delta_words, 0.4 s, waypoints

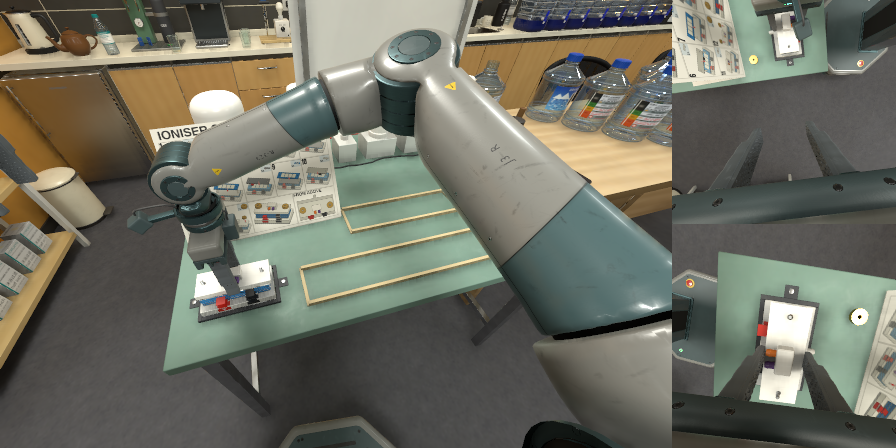R -219 469 306, 0 100 -1, -27 1 96, 57. L -451 220 280, 0 100 0, 28 0 -96, 66. Base. Camera 1334, 0 71 70, 100 0 0

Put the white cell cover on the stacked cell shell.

R down 3 tipaway 0 close 11 L right 0 B500500500
